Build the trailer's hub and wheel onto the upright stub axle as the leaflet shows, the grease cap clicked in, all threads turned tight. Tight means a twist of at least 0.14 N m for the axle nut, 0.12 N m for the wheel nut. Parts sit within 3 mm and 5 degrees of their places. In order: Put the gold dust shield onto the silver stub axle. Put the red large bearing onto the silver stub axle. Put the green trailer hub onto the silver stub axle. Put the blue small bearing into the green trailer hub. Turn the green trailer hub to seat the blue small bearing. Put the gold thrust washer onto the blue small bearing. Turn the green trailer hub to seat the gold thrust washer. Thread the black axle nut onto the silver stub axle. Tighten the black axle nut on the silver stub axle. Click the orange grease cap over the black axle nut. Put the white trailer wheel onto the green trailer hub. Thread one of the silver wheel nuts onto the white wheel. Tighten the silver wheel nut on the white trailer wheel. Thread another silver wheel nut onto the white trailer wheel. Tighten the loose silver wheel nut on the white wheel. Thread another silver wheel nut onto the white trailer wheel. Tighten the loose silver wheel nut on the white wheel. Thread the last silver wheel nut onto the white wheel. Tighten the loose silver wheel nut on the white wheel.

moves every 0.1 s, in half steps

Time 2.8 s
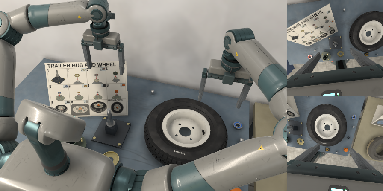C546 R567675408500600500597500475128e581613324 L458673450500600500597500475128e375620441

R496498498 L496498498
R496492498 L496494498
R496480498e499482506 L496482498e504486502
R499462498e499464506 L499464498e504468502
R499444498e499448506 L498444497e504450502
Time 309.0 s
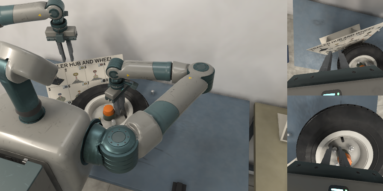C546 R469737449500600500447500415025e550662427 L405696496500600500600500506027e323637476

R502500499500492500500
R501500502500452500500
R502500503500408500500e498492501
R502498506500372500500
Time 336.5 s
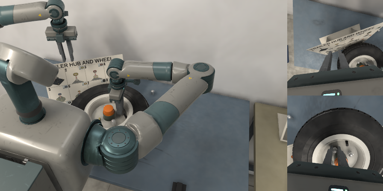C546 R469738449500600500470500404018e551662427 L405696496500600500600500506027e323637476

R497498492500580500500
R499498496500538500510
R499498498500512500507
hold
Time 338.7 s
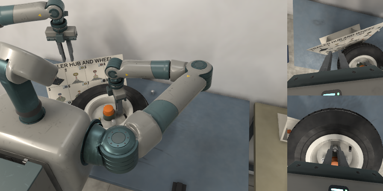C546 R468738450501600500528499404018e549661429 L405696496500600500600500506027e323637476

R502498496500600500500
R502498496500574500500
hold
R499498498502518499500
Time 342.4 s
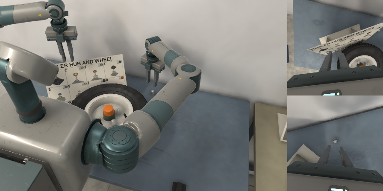C546 R510753513500600499580500440039e540670434 L405696496500600500600500506027e323637476

R505576506502486499500
R500556500
hold
hold
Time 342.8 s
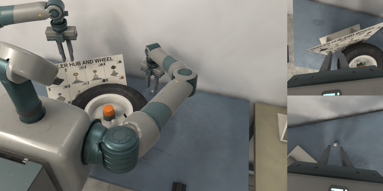C546 R510762514500600500582500443039e538676435 L405696496500600500600500506027e323637476

R500502497
hold
hold
R503506498500476500500
R505514496500452500500
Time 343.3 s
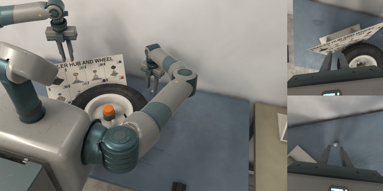C546 R510762514500600500583500445039e538677435 L405696496500600500600500506027e323637476

R505526496501436502500
R505532496501438502500
R502536496502456499500
R502536496502476499500
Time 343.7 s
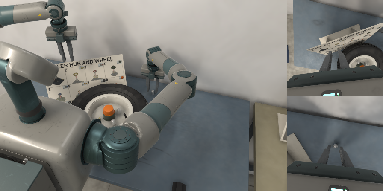C546 R511767514500600500597500475039e537679435 L405696496500600500600500506027e323637476

R500526497
R500514497
hold
hold
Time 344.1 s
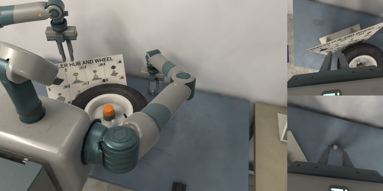C546 R511771513500600501598500479039e537681434 L405696496500600500600500506027e323637476

R500498497
hold
R500498497500500500461
hold
hold
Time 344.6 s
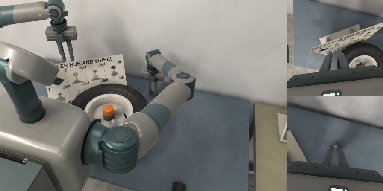C546 R511771513500600501598500479019e537681434 L405696496500600500600500506027e323637476

hold
R500486497
R500468497
R498436494
R493404490500502500500
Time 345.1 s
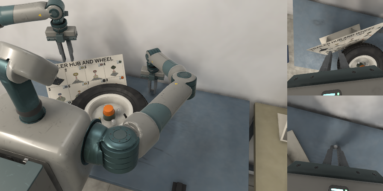C546 R511767513500600501598500479018e538679434 L405696496500600500600500506027e323637476

R484380479
R475370466498502501500
R462370453498502501500
R453376440
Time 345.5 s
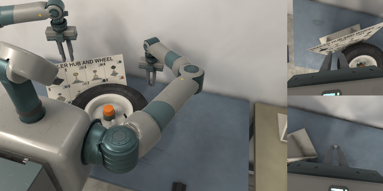C546 R508750510500600501598500478018e544668432 L405696496500600500600500506027e323637476

R444382432498502501500e524434485 Le505502504
R437392422498502501500
R432400416497504500500
R427410410
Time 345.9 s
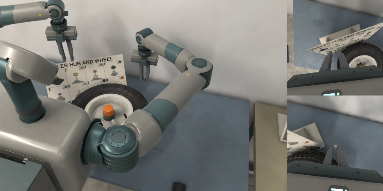C546 R497730498500600501597500477018e548658429 L405696496500600500600500506027e323637476

R424418405
R420426400498502501500
R416436398
R413444393498504501500e492466503
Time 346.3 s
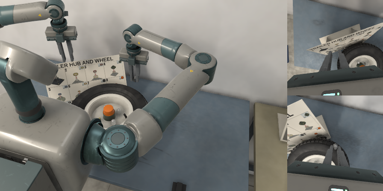C546 R486718485501600501597500475018e550651427 L405696496500600500600500506027e323637476

R411452391e483468510
R409460388e476468515
R408470387497502502500e470476520
R406480388e462480526
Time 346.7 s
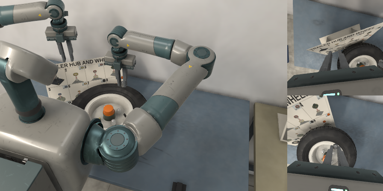C546 R470710466501600502597500474018e547645429 L405696496500600500600500506027e323637476

R405492386497502502500e454486532
R405502386498502501500e443486538
R409518388498504501500
R413534393
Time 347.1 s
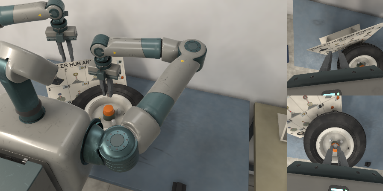C546 R455710448501600501596500472018e538642435 L405696496500600500600500506027e323637476

R429544411
R450550437
R472540463
R488526481
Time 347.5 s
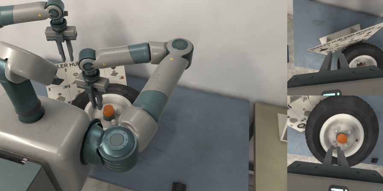C546 R445718437500600501596500472018e530646440 L404696496500600500600500506027e323637476

hold
hold
hold
hold
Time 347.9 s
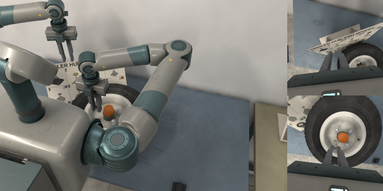C546 R445719436500600500596500472018e529647441 L405696496500600500600500506027e323637476

R499508498
R499520498
R499538498
R499550498
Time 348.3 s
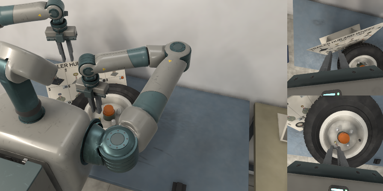C546 R445723436500600500596500472018e529649441 L405696496500600500600500506027e323637476

R500558497
R500558497e497540502
R500552497
R500542497
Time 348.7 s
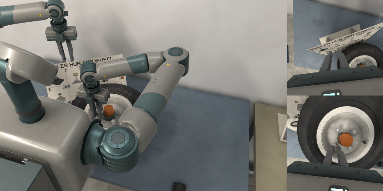C546 R444732436500600500596500472018e528656442 L405697496500600500600500506027e323638476

R500532497
R500524497
R500514497
hold
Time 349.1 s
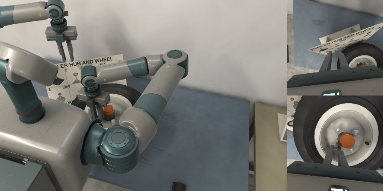C546 R445736436500600500596500472018e528659442 L405696496500600500600500506027e323638476

hold
hold
R496500498500542500500
R494500499500582500500
R491500502500614500500
